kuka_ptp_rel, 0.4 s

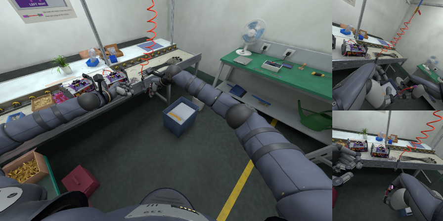R joints 72 3 -69 65 65 -58 41, 622 148 312, -21 37 -90, 91 42 -4, 0, tips 14 39 124, 17 55 125, 7 45 63, -10 43 56, -22 42 51. L joints 45 71 -55 118 28 -28 124, 586 228 370, 43 -79 -44, -88 -48 0, 8, tips 18 -30 107, 18 -63 108, 6 -44 74, -9 -40 66, -21 -39 60. Torso joints 760. Base. Head 6 49. Camera 129 8 744, 66 7 -75, 10 -100 0

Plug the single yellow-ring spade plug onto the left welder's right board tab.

R: PTP_REL {A1 0.00, A2 -0.13, A3 0.02, A4 -0.37, A5 0.12, A6 0.07, A7 -0.25}
L: PTP_REL {A1 0.11, A2 -0.14, A3 -0.10, A4 -0.22, A5 0.15, A6 0.05, A7 -0.18}
L: GRIP(9.1)
SET_base({forward 4.0, left 0.0, turn_left 0.35})
